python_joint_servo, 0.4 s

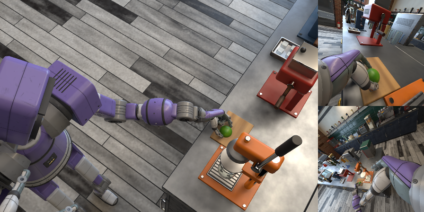R joints 138 46 -49 96 -63 91 -79, 308 -72 662, -16 84 -51, 97 3 -25, 96, tips 15 -12 123, 21 106 124, 4 106 125, -13 107 122. L joints 16 21 32 92 7 -47 74, 475 553 26, 74 -9 -66, -12 -99 0, 33, tips 15 -12 125, 15 -78 126, 6 -44 74, -10 -40 66. Torso joints 511. Camera 566 -51 1294, -27 37 -89, 81 59 0
right.servo_j([2.408, 0.797, -0.858, 1.671, -1.097, 1.595, -1.387])
right.gripper.move(0.096)
right.move_thumb(0.015, -0.012, 0.123)
right.move_index(0.021, 0.106, 0.124)
right.move_middle(0.004, 0.106, 0.125)
right.move_ring(-0.013, 0.107, 0.122)
left.servo_j([0.284, 0.366, 0.553, 1.598, 0.121, -0.825, 1.285])
left.gripper.move(0.033)
left.move_thumb(0.015, -0.012, 0.125)
left.move_index(0.015, -0.078, 0.126)
left.move_middle(0.006, -0.044, 0.074)
left.move_ring(-0.010, -0.040, 0.066)
torso.move(0.511)

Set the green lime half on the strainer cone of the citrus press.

left.gripper.move(0.016)
left.move_thumb(0.016, -0.023, 0.123)
left.move_index(0.016, -0.065, 0.123)
left.move_middle(0.006, -0.044, 0.071)
left.move_ring(-0.010, -0.040, 0.063)
